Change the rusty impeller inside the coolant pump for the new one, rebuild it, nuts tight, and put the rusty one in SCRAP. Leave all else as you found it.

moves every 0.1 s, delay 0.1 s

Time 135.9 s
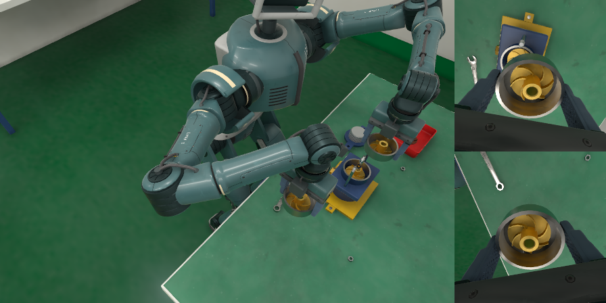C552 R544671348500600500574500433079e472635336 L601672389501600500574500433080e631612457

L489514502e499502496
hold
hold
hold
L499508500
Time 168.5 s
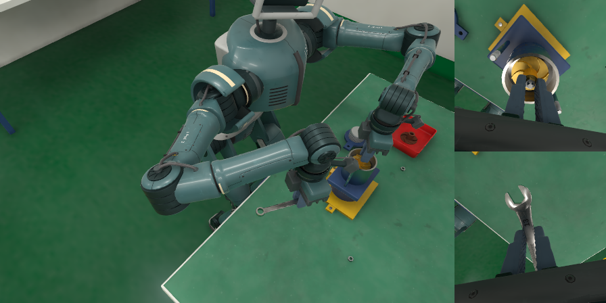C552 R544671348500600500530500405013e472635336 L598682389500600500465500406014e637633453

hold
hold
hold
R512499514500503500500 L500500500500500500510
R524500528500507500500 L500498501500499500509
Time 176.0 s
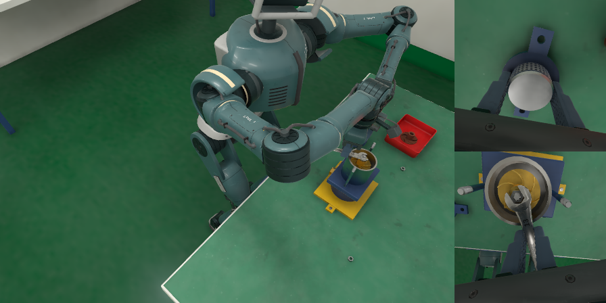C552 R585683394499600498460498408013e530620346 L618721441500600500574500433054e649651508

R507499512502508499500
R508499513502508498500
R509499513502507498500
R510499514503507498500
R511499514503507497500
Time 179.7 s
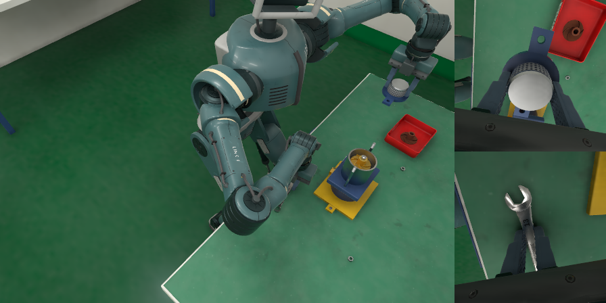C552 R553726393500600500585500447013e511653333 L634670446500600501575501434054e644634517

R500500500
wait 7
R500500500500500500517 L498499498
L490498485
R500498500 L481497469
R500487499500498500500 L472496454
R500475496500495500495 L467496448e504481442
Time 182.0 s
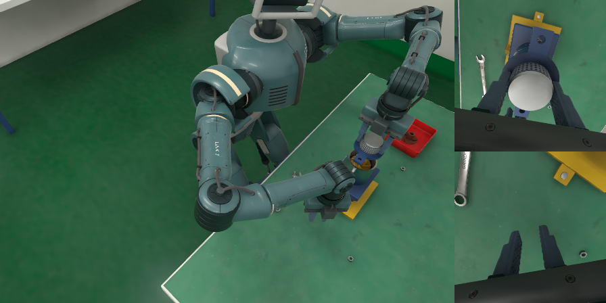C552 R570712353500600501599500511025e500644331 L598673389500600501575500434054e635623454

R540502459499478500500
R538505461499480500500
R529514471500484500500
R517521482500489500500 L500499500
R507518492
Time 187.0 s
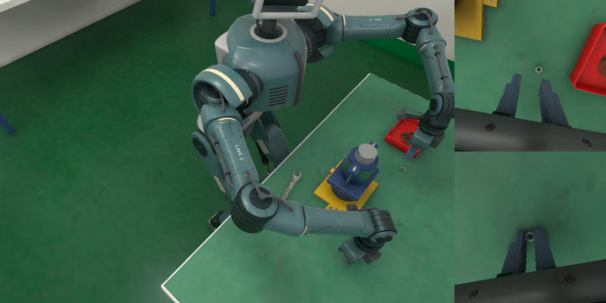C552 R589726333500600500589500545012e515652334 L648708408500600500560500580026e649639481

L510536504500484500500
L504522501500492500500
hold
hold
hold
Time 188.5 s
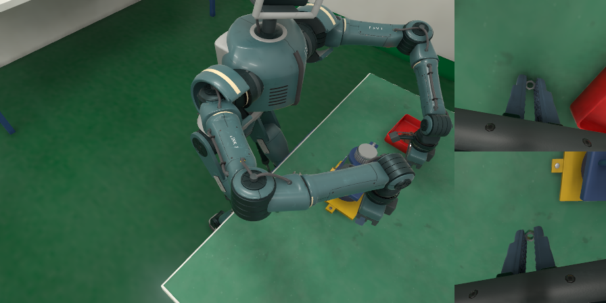C552 R588690351500600499540501592012e514636335 L651725409500600500548500588012e649647480

R500461534501472500500
R499463535500473500500
R499468539500474500500
R500474543500476501500
R500484541500481501500
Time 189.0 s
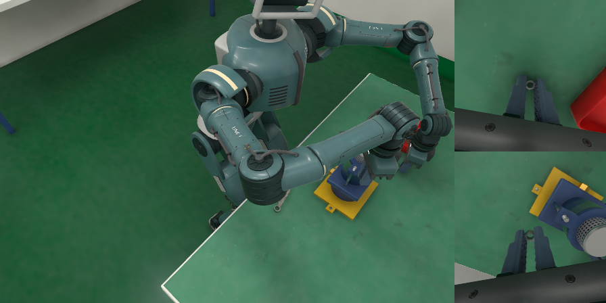C552 R588672370500600499493501600012e520627339 L650725409500600500548500588012e649647480

R500492534500486500500
R500498519501493500500
R500499507
hold
hold
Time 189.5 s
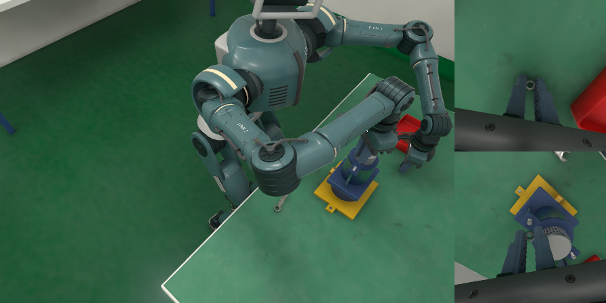C552 R588670380500600500481500598012e524626341 L651725409500600500548500588012e649647480

hold
hold
L500501501
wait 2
R501512499500495500500 L499486501500496500500e500491502
R501523499500491500500 L499471502500491500500e500483507
R500525499500493500500 L497457507500484500500e500478513
R500520500 L493452515500478500500e500477520
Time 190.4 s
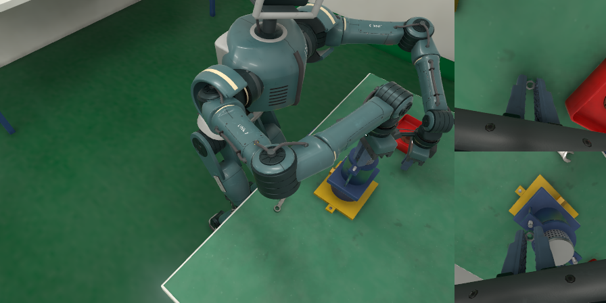C552 R588676379500600500473500596012e524629340 L650718410500600500540500592012e649642483

R500516501 L489453523500474500500e499477529
R500512501 L487458529501472500500e497478531
R500507500 L486462533501471500500
L485462534501470501500
L484462534500470501500
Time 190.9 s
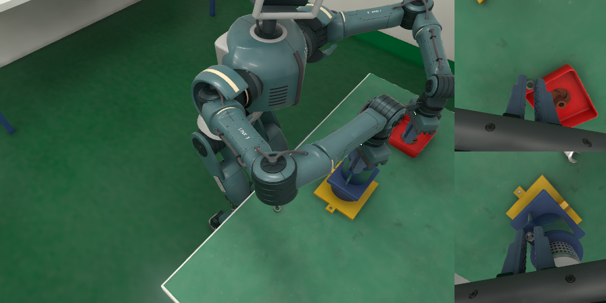C552 R588682380500600500472500596012e524632339 L644695423501600500493500600012e648631500

L485462534500471500500
L485462535501472500500
L485463534501473501500
L486467530501478501500e490493527
L489474524500484501500e490492521
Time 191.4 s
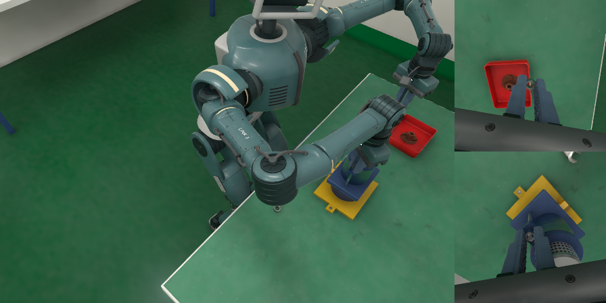C552 R588682380500600500472500596012e524632339 L636676441500600500446500584012e643627517

L494485513500492500500e494495511
L498495504501497500500e499500503
hold
hold
hold
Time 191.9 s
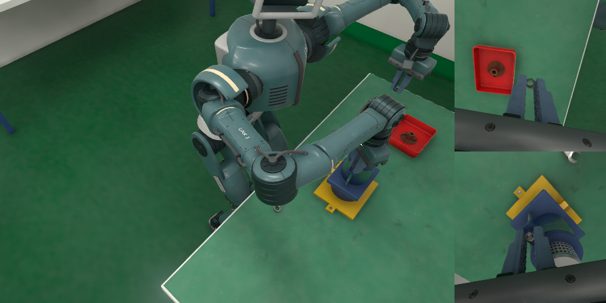C552 R588682380500600500473500596012e524632339 L634670446500600500437500578012e642626519

hold
R500501499500523500500e499494501
R500501500500548500500
R500501500500560500500
R500501500500561499500
R500501500500561499500e497489502
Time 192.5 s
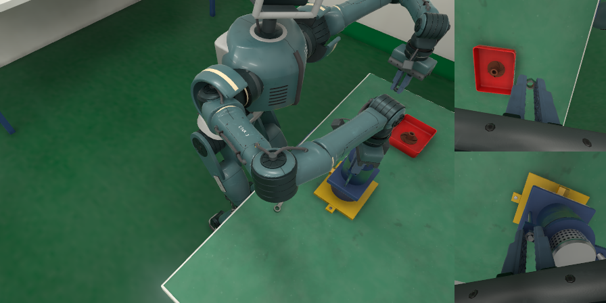C552 R588682380500600500535500594012e524629340 L634670446500600501437500578012e642626519

R500501500500562500500
R500501500500562500500
R500501500500561499500e498490503
R500501500501561499500
R500501500501560499500
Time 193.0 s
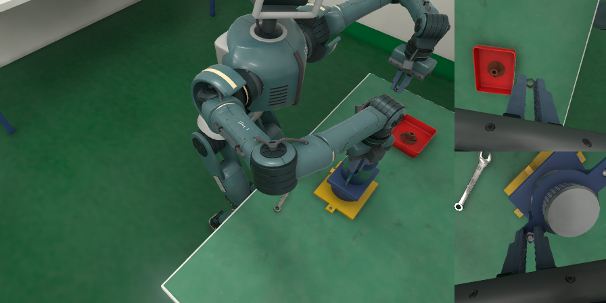C552 R588682380500600499599500512012e523623341 L634670446500600501437500578012e642626519

R500501500501560500500e498488504
R500501500500561500500
R500501500500561500500
R500501500500561500500e498487505
R500501500500561500500
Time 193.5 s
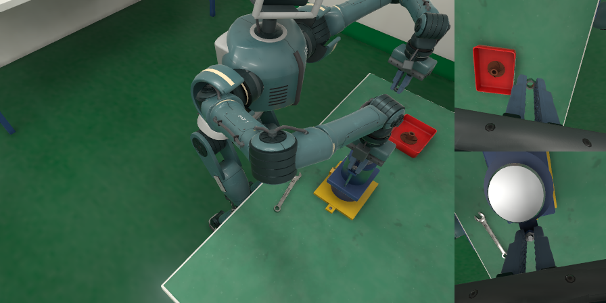C552 R588682379500600500558500418012e522617344 L634670446500600501437500578012e642626519

R500501500500561499500
R500501500500561499500e499487507
R500501500500561500500
R500501500501561500500e499484510
R500501500501561499500
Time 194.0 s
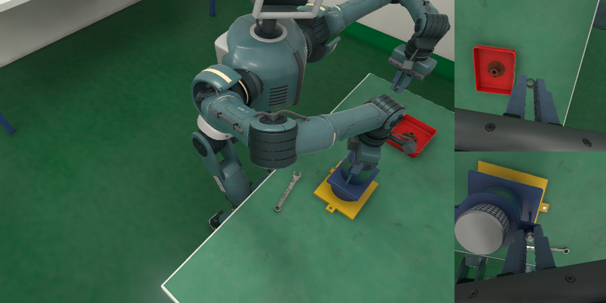C552 R588682379500600500455500411012e522610347 L634670446500600501437500578012e642626519

R500501500500561500500
R500501501500560500500
R500501501500560500500
R500501501501561500500e501482515
R500500501501561500500
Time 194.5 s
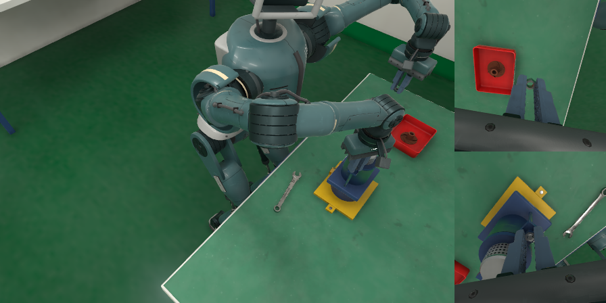C552 R588682379500600499400500498012e522602354 L634670446500600501437500578012e642626519

R500500501500556500500
R500500501500536500500
hold
R500500501500503500500
hold
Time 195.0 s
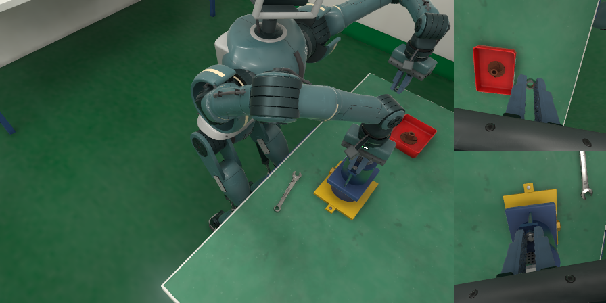C552 R588682379500600499420500560012e522597358 L634670446500600501437500578012e642626519

hold
R500500501500488500510
R500500501500475500509
R500500500500458500500
R501500499500446500500
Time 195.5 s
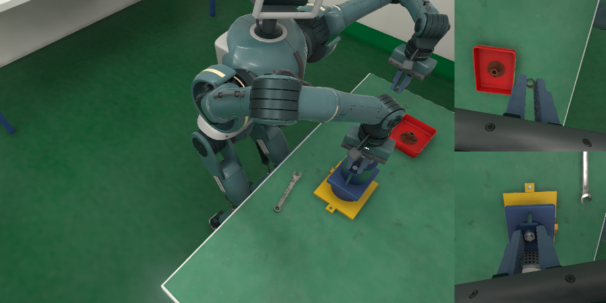C552 R588682380500600499409500541021e522600355 L634670446500600500437500578012e642626519

R501500499500439500500
R500500500500438500500
R500500500500438500500e500515489
R500500500499438500500
R500500500499438500500
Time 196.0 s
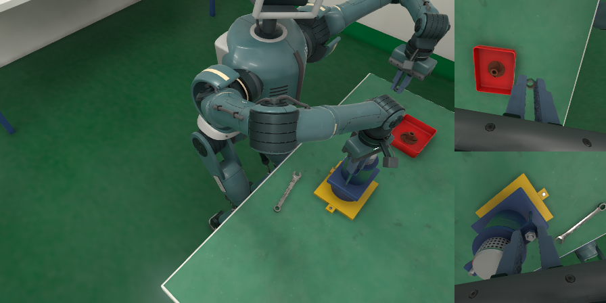C552 R588682379500600500421500438021e522608348 L634670446500600501437500578012e642626519

R499500500500438500500
R500500499500438500500
R500500499500438500500e500512493
R500500500499438500500
R500500500499438500500
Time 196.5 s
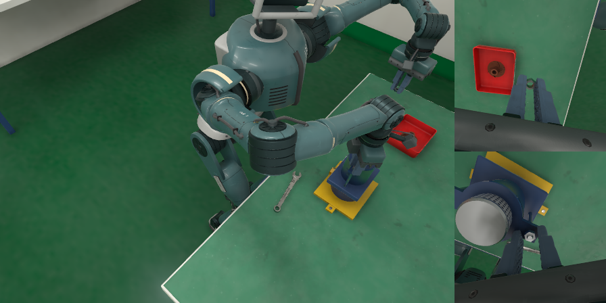C552 R588682379500600500520500402021e522616344 L634670446500600501437500578012e642626519

R500500500500438501500
R500500500500438501500e503512496
R500500500500437500500
R500500500500437500500
R500500500499438500500e502510497
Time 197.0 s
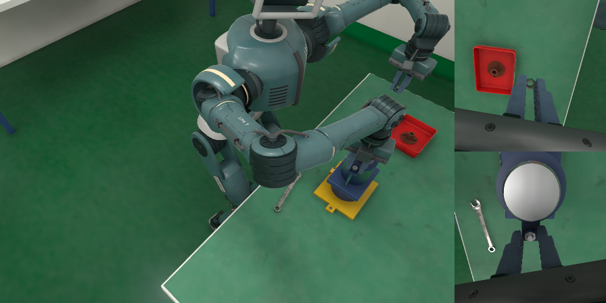C552 R588682379500600500597500474021e523623341 L634670446500600501437500578012e642626519

R500500500499438500500
R500500500500437500500
R500500500500437501500e502509498
R500500500499438501500
R500500501499440500500
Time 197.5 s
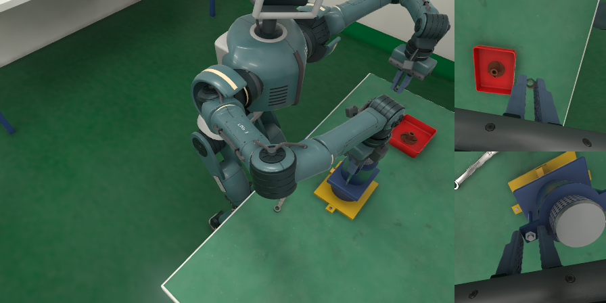C552 R588682379500600500566500575021e524628340 L634670446500600501437500578012e642626519

R500501500500453500500
R500500499500470500479
R500500500500485501500
hold
hold
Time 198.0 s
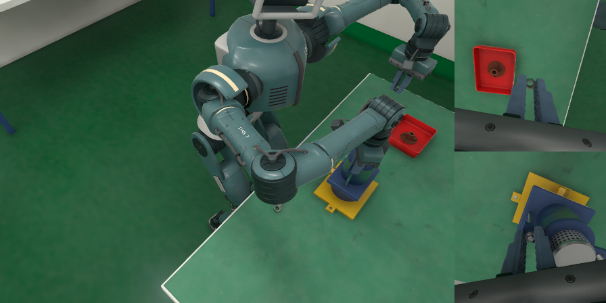C552 R588682380500600500511500599012e524631339 L634670446500600500437500578012e642626519

hold
hold
R500500499500525500500e498493501
R500500500500549499500
R500500500500561499500
R500500500500561499500e498490502 L500500500
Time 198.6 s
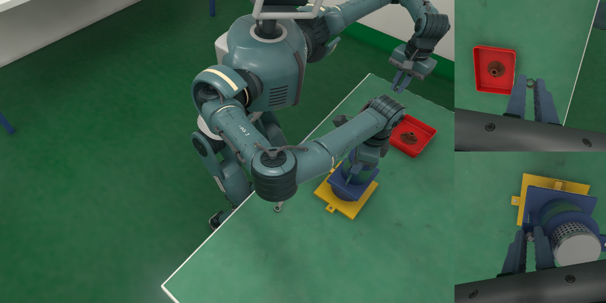C552 R588682380500600500552500585012e524628340 L634670446500600501437500578012e642626519

R500500500500561500500
R500500500501561500500
R500500500500562499500e498489503
R500499500500561499500
R500499500500561500500e498487505
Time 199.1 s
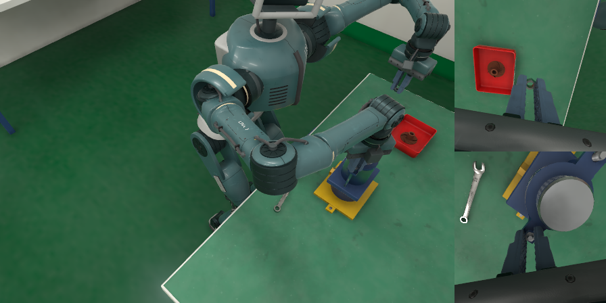C552 R588682380500600500600500493012e523622341 L634670446500600501437500578012e642626519

R500499500501561500500
R500499500500562499500
R500499500500562499500e498486505
R500499500500561499500
R500499500500561500500
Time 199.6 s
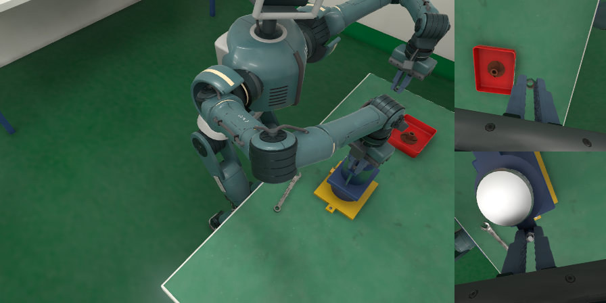C552 R588682379500600500539500408012e522616344 L634670446500600501437500578012e642626519

R500499500500561500500e499485508
R500499500500561499500
R500499500500562499500
R500499500500561500500e499484510
R500499500501561500500
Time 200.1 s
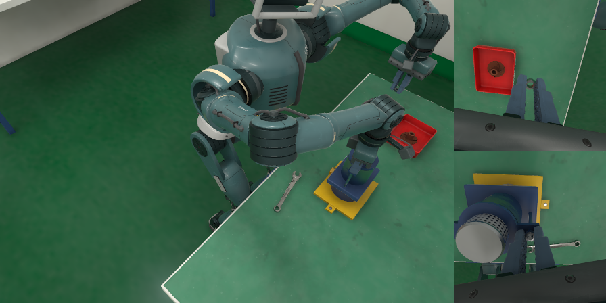C552 R588682379500600500436500423012e522609348 L634670446500600501437500578012e642626519

R500499501501561500500
R500499501500561500500
R500499501500561500500e500481516
R500499501500562500500
R500499501500557500500
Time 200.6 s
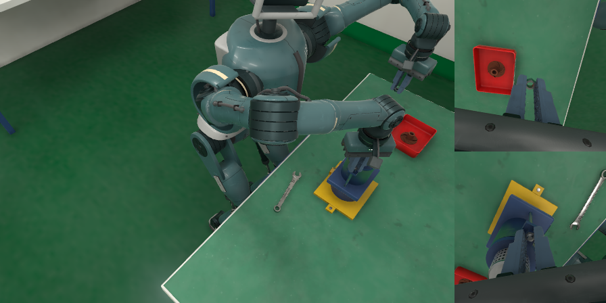C552 R588682379500600500402500521012e522600355 L634670446500600501437500578012e642626519

R500499501500537499500
R500499501500515499500
hold
hold
R500499501500488500510
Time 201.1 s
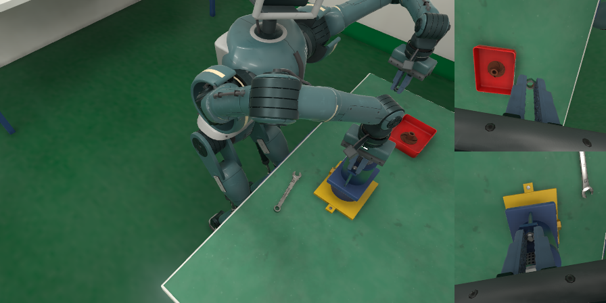C552 R588682379500600499421501561012e522597358 L634670446500600501437500578012e642626519

R500499501500475500509
R500499501500458500500
R500500499500446501500
R500501499500439501500
R500501499500438500500
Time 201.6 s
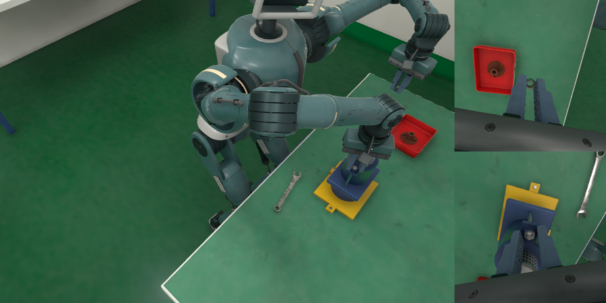C552 R588682379500600500400500502021e522604352 L634670446500600500437500578012e642626519

R500500500500438500500e500514489
R500500500499438500500
R500500500499438500500
R500501500500438500500
R500500500500438500500
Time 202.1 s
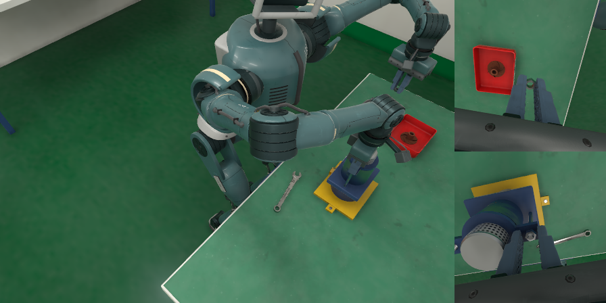C552 R588682380500600500454500411021e522612346 L634670446500600500437500578012e642626519

R500500500500438500500e500512493
R500500500499438500500
R500500500499437500500
R500501500500437501500
R500500499500438501500e501512495
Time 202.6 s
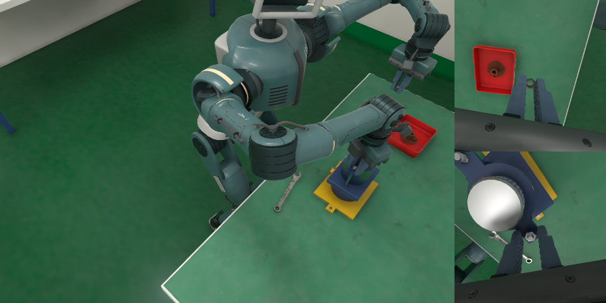C552 R588682380500600500560499420021e523620342 L634670446500600500437500578012e642626519

R500500499500438500500
R500500500500438500500
R499501500499438501500e502510497
R500500500499438500500
R500500501500437500500
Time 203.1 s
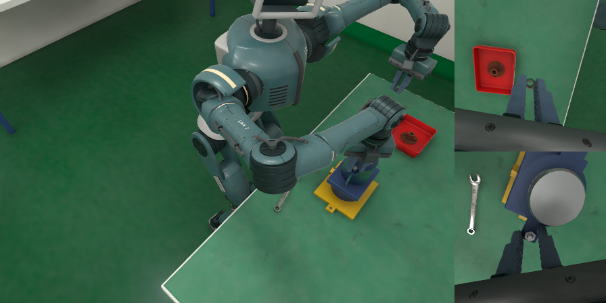C552 R588682379500600499599500517021e523625341 L634670446500600501437500578012e642626519

R500500500500438501500e502509498
R500500499500438501500
R500500500500440500500
R500501500500453500500
R500500500499470500479
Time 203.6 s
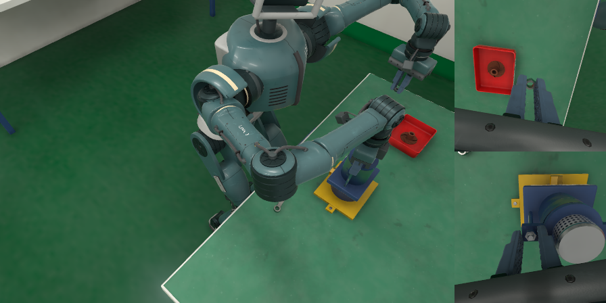C552 R588682379500600500532500595021e524630339 L634670446500600501437500578012e642626519

R500500500499485500500
hold
hold
hold
hold
R500500500500524500500e499493501
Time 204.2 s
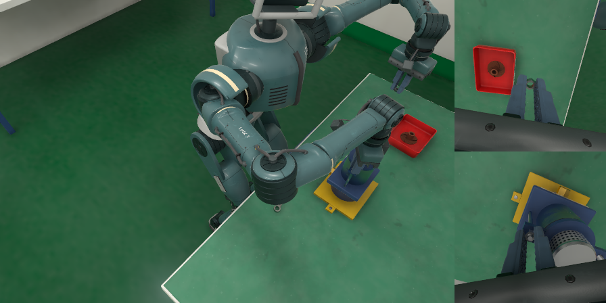C552 R588682380500600500513500599012e524631339 L634670446500600501437500578012e642626519

R500500500501548500500
R500500500501561500500
R500500500500561500500e499490503
R500500500500562500500
R500500500500562499500
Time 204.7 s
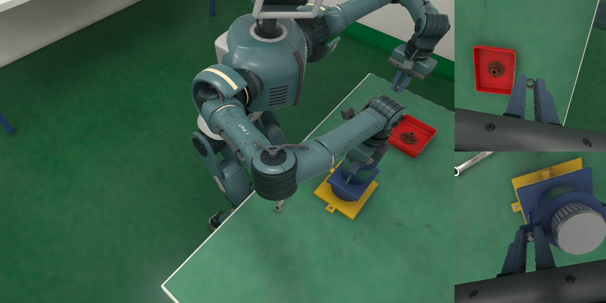C552 R588682380500600500584500555012e523626340 L634670446500600501437500578012e642626519

R500500500500561499500e497488503
R500500500500561499500
R500500500501561500500
R500500500501561499500e498488504
R500500500500561499500
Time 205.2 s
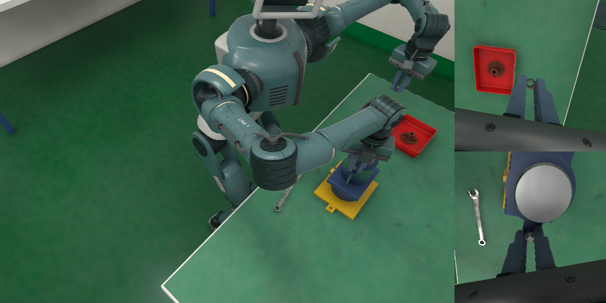C552 R588682380500600500587500451012e523620342 L634670446500600501437500578012e642626519

R500500500500561500500
R500500500500561500500
R500500500500561500500e499486507
R500500500500562500500
R500500500500561499500
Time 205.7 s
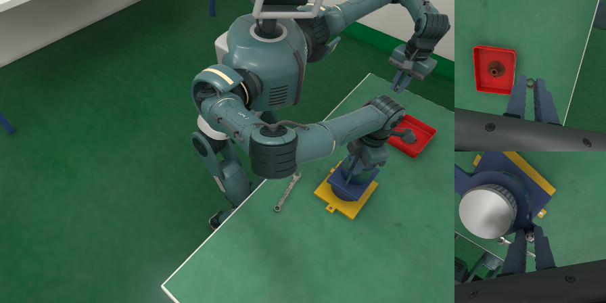C552 R588682379500600500497500400012e522614345 L634670446500600501437500578012e642626519

R500500500500561499500e499484509
R500500500500561500500
R500499500501561500500
R500499500501561500500
R500499501500561500500e500482514
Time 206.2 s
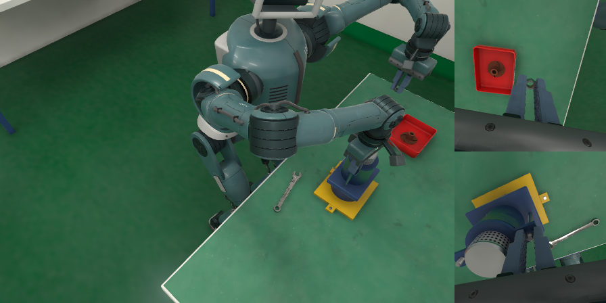C552 R588682379500600500410500457012e522607350 L634670446500600501437500578012e642626519

R500499501500561500500
R500499501500562500500
R500499501500557500500
R500499501500536500500
R500499501500514500500
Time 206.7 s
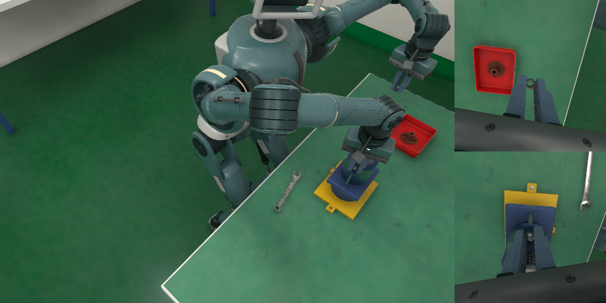C552 R588682379500600500417500556012e522599357 L634670446500600501437500578012e642626519

hold
hold
R500499501500489500510
R500499501500477500509
R500499500500461500500
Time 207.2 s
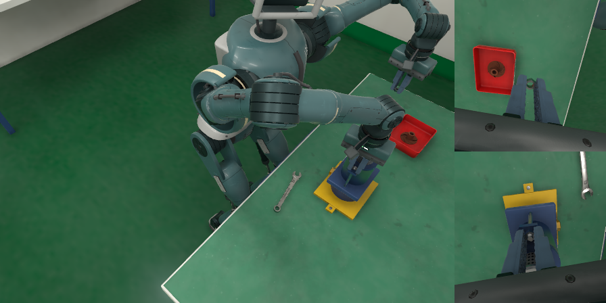C552 R588682380500600500415500553018e522600356 L634670446500600501437500578012e642626519

R500500499500450500500
R500501499500445500500e499514488
R500501500500445500500
R500500500500444500500
R500500499499444500500
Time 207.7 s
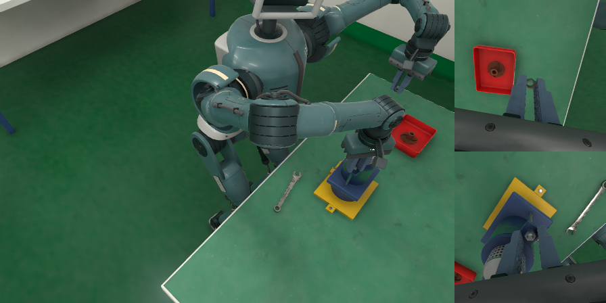C552 R588682380500600500406500466021e522607349 L634670446500600500437500578012e642626519

R500500499499445500500
R500500500500444500500
R500500500500444500500e500511493
R500500500500444500500
R500500500499445500500
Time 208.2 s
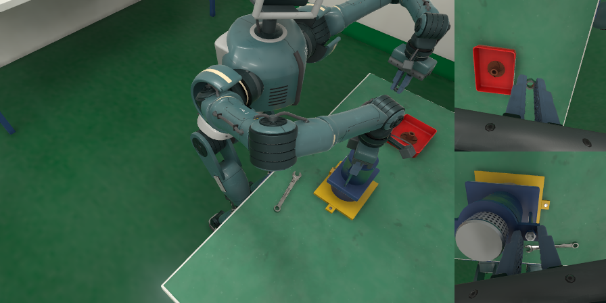C552 R588682379500600500477500403021e522614345 L634670446500600501437500578012e642626519

R500500500499445500500
R500500500500444501500
R500500500500446501500e501509496
R500500500500457500500
R500500500500471500479
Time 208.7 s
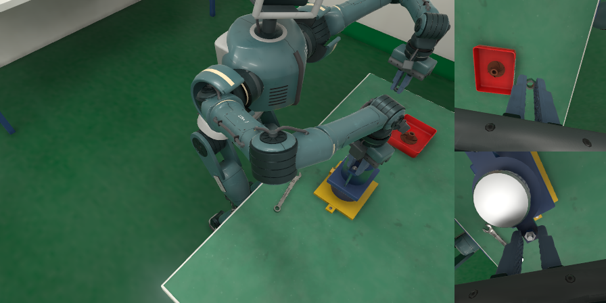C552 R588682379500600500567500426021e522620342 L634670446500600501437500578012e642626519

R500501500500486500500
hold
R500500500
R500500500500500500500
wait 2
R500500500500522500500
